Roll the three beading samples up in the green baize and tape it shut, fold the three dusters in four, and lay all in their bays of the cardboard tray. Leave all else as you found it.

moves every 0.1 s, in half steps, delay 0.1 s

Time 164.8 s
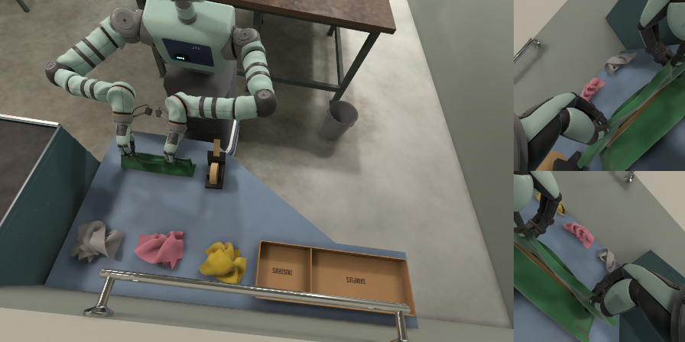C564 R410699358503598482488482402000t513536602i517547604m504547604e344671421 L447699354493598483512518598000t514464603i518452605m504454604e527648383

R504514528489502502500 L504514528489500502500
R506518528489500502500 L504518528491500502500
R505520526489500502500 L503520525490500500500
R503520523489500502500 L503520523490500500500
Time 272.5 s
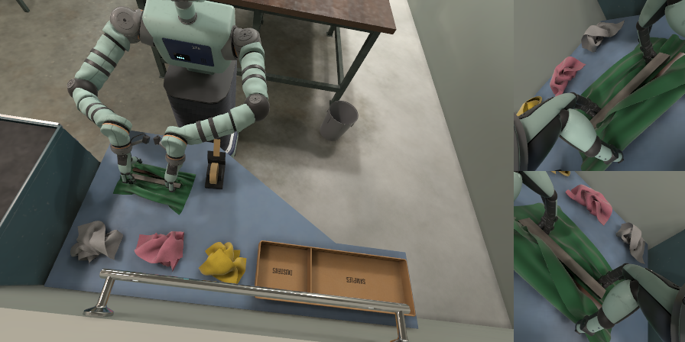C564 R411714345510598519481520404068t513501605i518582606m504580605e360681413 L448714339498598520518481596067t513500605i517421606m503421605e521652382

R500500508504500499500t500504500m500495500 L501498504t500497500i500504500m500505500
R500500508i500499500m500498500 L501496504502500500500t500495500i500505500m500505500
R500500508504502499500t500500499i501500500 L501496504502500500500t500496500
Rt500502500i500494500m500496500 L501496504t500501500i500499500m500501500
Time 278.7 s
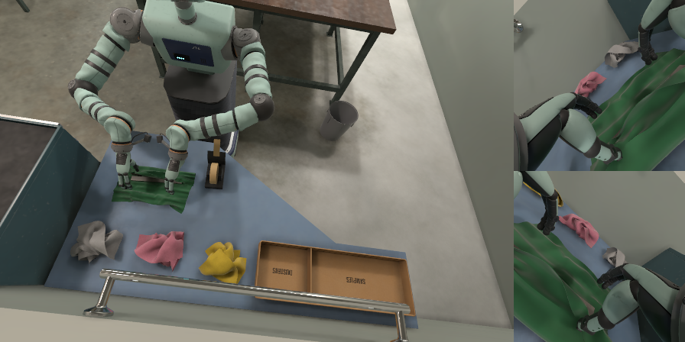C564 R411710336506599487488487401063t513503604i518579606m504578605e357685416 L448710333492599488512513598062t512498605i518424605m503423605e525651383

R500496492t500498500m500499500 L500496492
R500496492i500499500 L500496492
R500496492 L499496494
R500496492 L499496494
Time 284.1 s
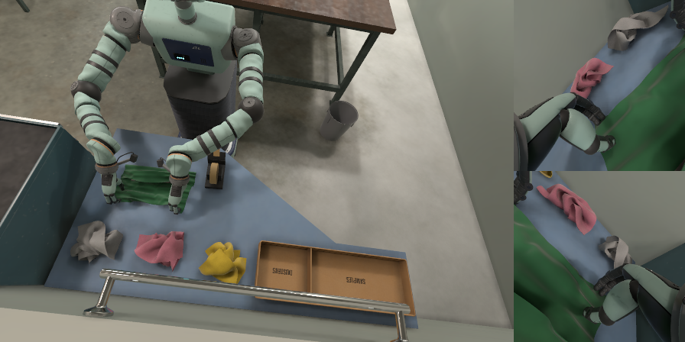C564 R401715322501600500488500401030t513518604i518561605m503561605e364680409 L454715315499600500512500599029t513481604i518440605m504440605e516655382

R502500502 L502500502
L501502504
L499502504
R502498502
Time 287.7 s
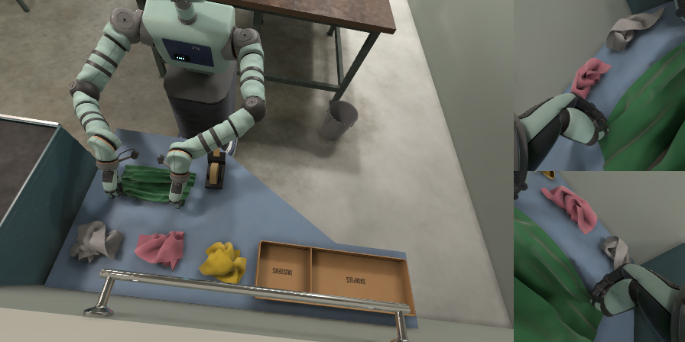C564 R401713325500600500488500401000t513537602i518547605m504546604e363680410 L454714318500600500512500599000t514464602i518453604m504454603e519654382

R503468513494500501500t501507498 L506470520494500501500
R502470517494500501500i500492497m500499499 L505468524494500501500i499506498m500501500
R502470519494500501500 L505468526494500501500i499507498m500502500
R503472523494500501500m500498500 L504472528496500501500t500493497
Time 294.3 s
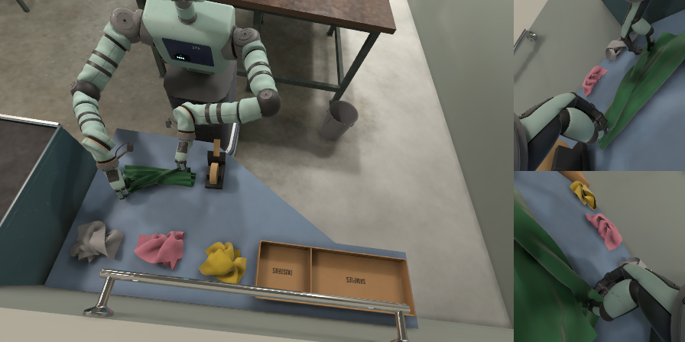C564 R405716327500600500529500404010t514530602i518552604m503555604e361683412 L456708349503598483511517598000t513463603i517452605m503457604e530648384

R501500506
Ri500498500
R499500506t500502500
Ri500499500
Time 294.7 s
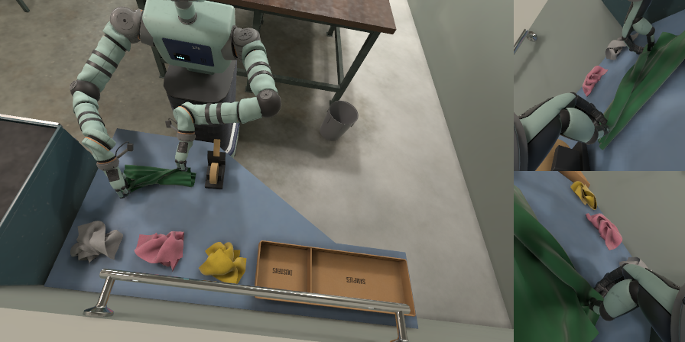C564 R405716327500600500529500404005t514533601i518549603m503552604e361683413 L456708349503598483511517598000t513463603i517452605m503457604e530648384

Ri500498500m500499500
Rt499502500m500498500
hold
Ri500498500
Rt500503500m500498501
Rm500498500
Rt500503499i500497499
Rt500504499i500496499m500498500
hold
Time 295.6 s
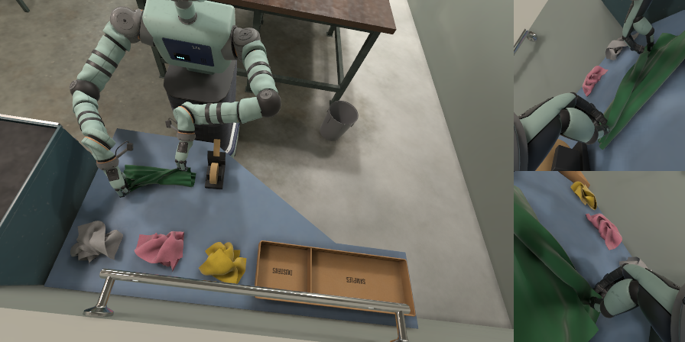C564 R405716328500600500529500404001t514535603i518547604m503548604e360683413 L456708350503598483511517598000t513463603i517452605m503457604e530648384

R502500502
R502498502
R502492502t500505499i500496499m500498500
R501484504502500500500
R501478506500502500500t500505498i499495499
R501474506498506500500t500506498m500498500
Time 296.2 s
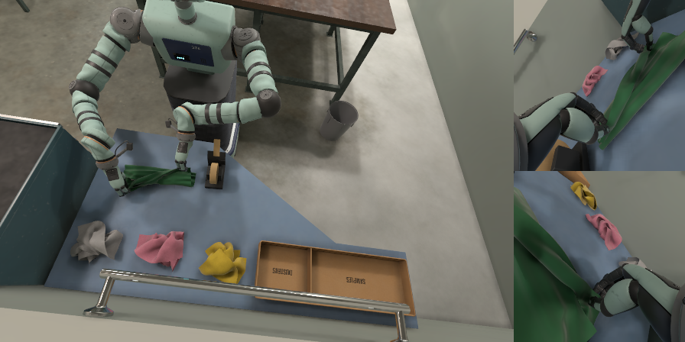C564 R405715328500600500529501404000t514535603i518547604m503547604e360682413 L456708349503598483511517598000t513463603i517452605m503457604e530648384

R497468512498512500500i499494498m500498499
R496464520496516499500i500494498
R495464523494518499500
R496466528494518499500
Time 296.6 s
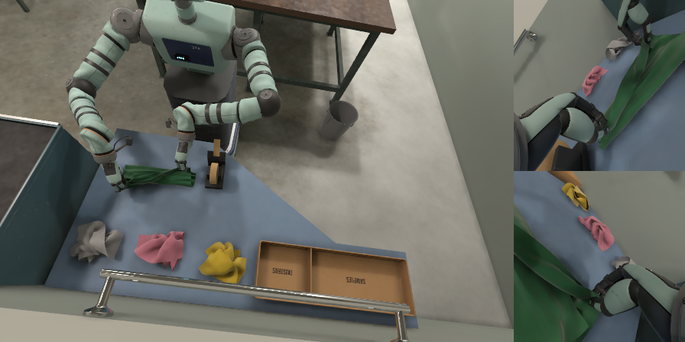C564 R404709330500600498521498402000t513535603i517547605m503546604e358681414 L456708349503598483511517598000t513463603i517452605m503457604e530648384

R497466532494516499500
R498466534494516499500
R499472533494514499500
R500480527494512501500
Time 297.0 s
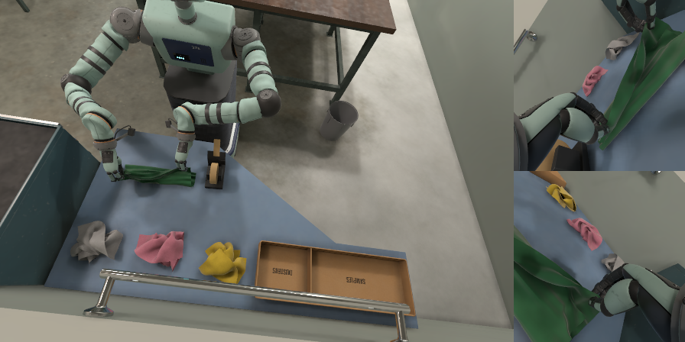C564 R404702337501600493508493401000t513535603i518547605m503546604e353679416 L456708349503598483511517598000t513463603i517452605m503457604e530648384

R500486518
R500492508500502500500
hold
hold
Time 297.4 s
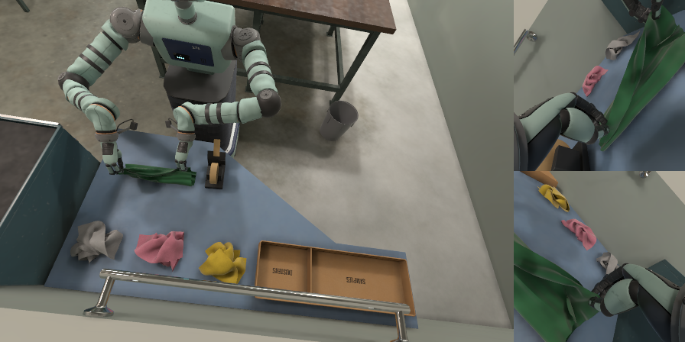C564 R403699340500599490502490401000t513535603i518547605m503546604e351679418 L456708349503598483511517598000t513463603i517452605m503457604e530648384

hold
R501498513498502500500 L502496502
R501498523498506500500
R502500529496510499500 L503496503
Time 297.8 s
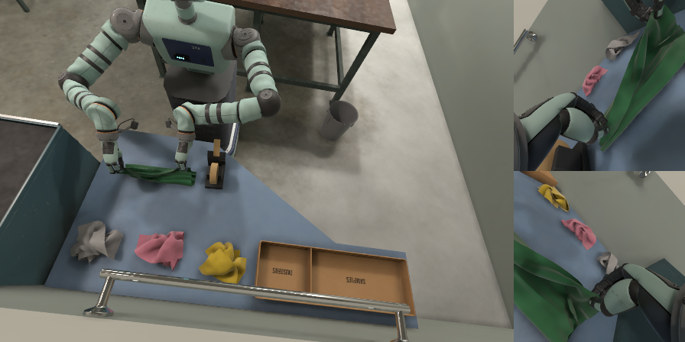C564 R403699342500599489501489401000t513535603i518547605m503546604e351680418 L456708349503598483511517598000t513463603i517452605m503457604e530648384

R503504533494510501500 L505496503
R502508535496510501500
R503512533496508501500 L503498505
R501518531496506501500 L503500505498500500500e500498500
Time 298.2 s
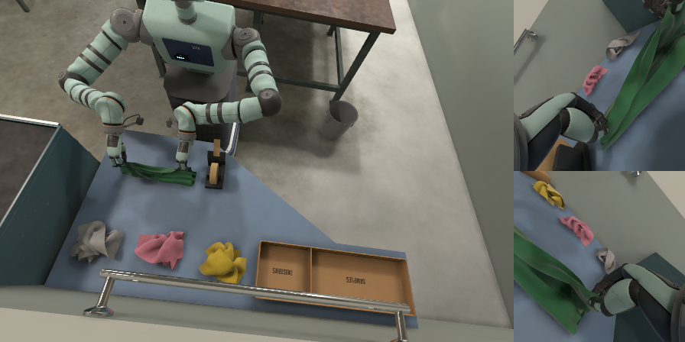C564 R404701349499599485493485401000t513535603i518547605m503546604e349682421 L457708350503598483511517598000t513463603i517452605m503457604e531647384

R502520529496506501500 L503502505
R502520527496506501500 L503504507496500501500
R503520525496504501500 L504506509
R503520521496502501500 L504508509496500501500
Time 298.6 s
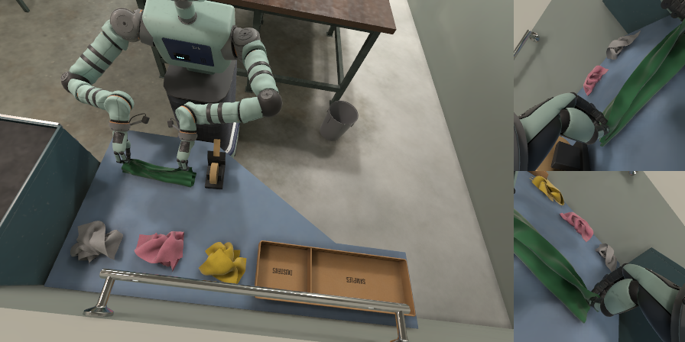C564 R404706354498598481489481402000t513535603i518547605m503546604e347686425 L458709351503598480511519597000t513463603i517452605m503457604e531648384

R502520519496500501500 L504508509494500501500
R502518517496500499500 L504508509
R503516515496500499500 L502508509496500501500
R502514511496500501500 L502506509
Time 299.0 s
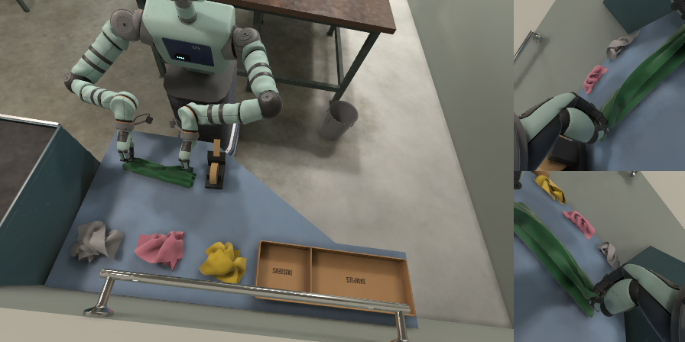C564 R404711358498598478488478403000t513535603i518547605m503546604e346689429 L458711352502597477511522597000t513463603i517452605m503457604e531650384

R501508506 L503504507498500500500
R501502504
hold
hold
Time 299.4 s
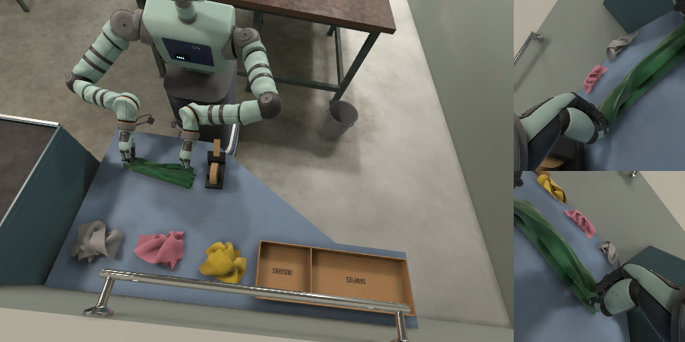C564 R404713359497597477489477403000t513535603i518547605m503546604e346691431 L459713353502597476511524597000t513463603i517452605m503457604e531651384

hold
Lt500493497
Rt500501499i500498499m500501500 L500496500t500499499i500503499m500497500
R500496500502500500500t500494501i500503500m500505501 L500494498502500500500t499507501i500498500m500493501
R500494498504500499500t500493501i500504500 L500494498504502501500t499508502i500497501
R500494498504500499500t500490501i500508501m500507501 L500492498503502503500t500512502i500492501m500492501
R500494498t500495501i500504501m500503501 L500492498503500503500t500506501i500496500m500496500
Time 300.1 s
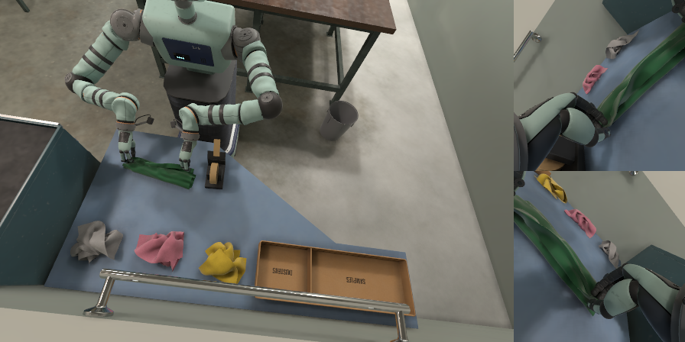C564 R404713358498598479488479403008t513529604i518550605m503550605e346691430 L458712352502598478512522597006t512469604i517450605m503450605e532651384

R500492498504502499500t500494500i500506500m500506500 L500492498504502501500t500507500i500494500m500494500
R502488498507504497500t500498500i500502500m500502500 L499490496506506501500t500502500i500499500m500498500
R503486497507506497500t500494500i500506500m500506500 L499486494508506502500t500506500i500494500m500494500
R503486497507506497500t500497500i500502500m500502500 L499486494508506502500t500503500i500498500m500498500
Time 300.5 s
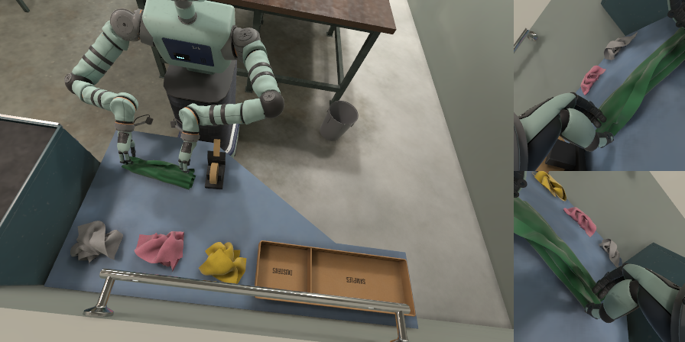C564 R404711358499598483486483402019t513524604i518555605m503556605e347690429 L458711351500598482514518597019t513476604i517445605m503445605e533649385

R503484497507506497500t500494500i500506500m500506500 L497486493508506502500t500507500i500494500m500494500
R505484497509506498500t500498500i500502500m500502500 L495486495508506502500t500502500i500498500m500498500
R507486497509506498500t500494500i500506500m500506500 L495488497510508500500t500506500i500494500m500494500
R507488497509508498500t500498500i500502500m500502500 L494488499512508501500t500502500i500498500m500498500
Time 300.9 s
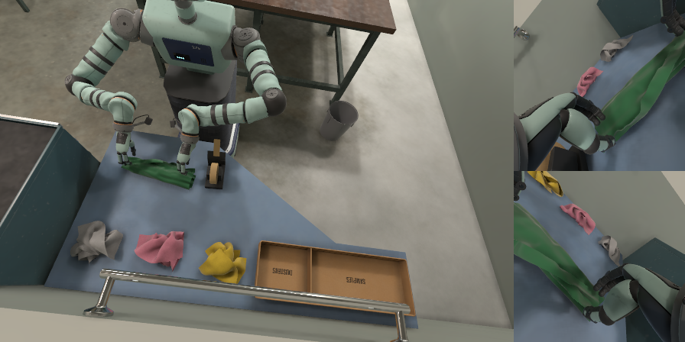C564 R405709357500599489481489402029t513519604i518560605m503561605e349688425 L457708350498599489519512597029t512481604i517440605m503440605e534647385

R513490499513508495500t500493500i500506500m500506500 L489488504514506503500t500507500i500494500m500494500
R518490500516506493500t500498500i500502500m500502500 L486490507516506502500t500502500i500498500m500498500
R520490500514506493500t500493500i500507500m500506500 L484492507516508502500t500507500i500494500m500493500
R520492500514506493500t500498500i500502500m500502500 L482494508516506502500t500502500i500498500m500498500
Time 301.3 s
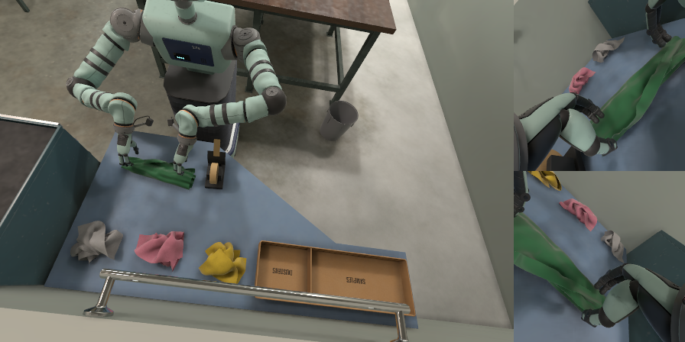C564 R408707356504600499476500403039t513514604i518565605m503565605e353687421 L454707350497600500524500597039t512486605i518435605m503435605e534646385

R518496504516504491500t500493500i500506500m500506500 L482496508518504500500t500507500i500493500m500494500
R515498505518502492500t500498500i500501500m500502500 L484500507521502499500t500502500i500498500m500499500
R509498504516502493500t500495500i500505500m500505500 L489502504516502500500t500505500i500495500m500495500
R505498503512502494500 L493500503512500501500
